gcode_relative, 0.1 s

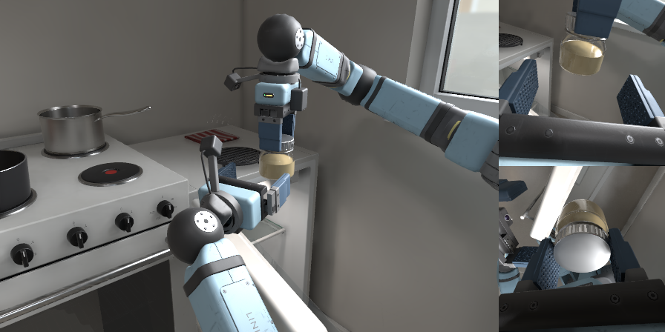R 483 -293 1086, 0 0 -100, -33 -94 0, 58. L 515 -224 1031, -42 -90 12, -91 42 0, 94. Camera 476 389 1285, 8 -93 -35, -100 -9 1

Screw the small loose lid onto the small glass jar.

T1 G91 G1 X0.0 Y0.0 Z0.0 A0.0 B0.0 C0.0 S47.6
